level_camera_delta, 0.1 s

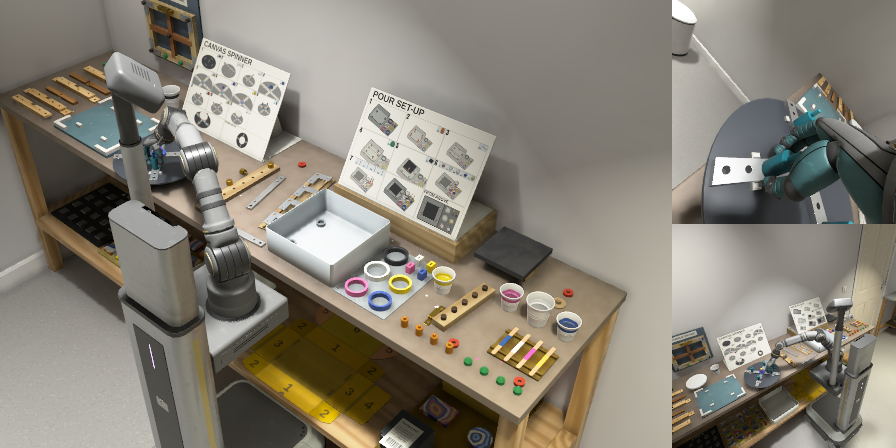R -570 1326 2041, 0 100 0, -80 0 60, 27, tips 13 20 104, 20 60 105, 6 59 105. Base. Camera 2248, 0 61 79, 100 1 0

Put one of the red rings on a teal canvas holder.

R500484500500500500501t500500500i500500500m500500500 B500500500
